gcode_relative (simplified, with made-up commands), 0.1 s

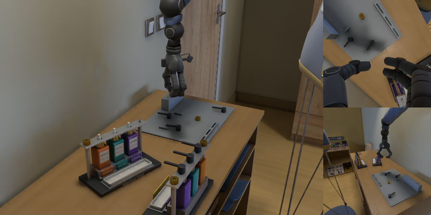R 585 -372 205, 1 0 -100, -31 95 0, 30, tips 0 -27 158, 15 26 161, -15 25 160. Base. Camera 705 1090 841, -5 -90 -43, -100 5 1

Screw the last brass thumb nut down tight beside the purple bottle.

G91 G1 X-15.8 Y-16.0 Z-3.5 A0.0 B0.0 C0.0 S29.9
